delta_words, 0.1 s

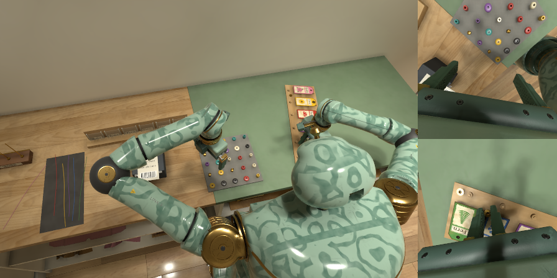R 414 923 522, -14 99 -9, -48 1 88, 14. L 19 780 397, 1 100 0, 68 0 -74, 110. Base. Camera 964, 2 86 51, 100 -2 0

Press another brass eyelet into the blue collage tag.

R right 39 up 3 away 9 ccw 1 close 7 L right 0
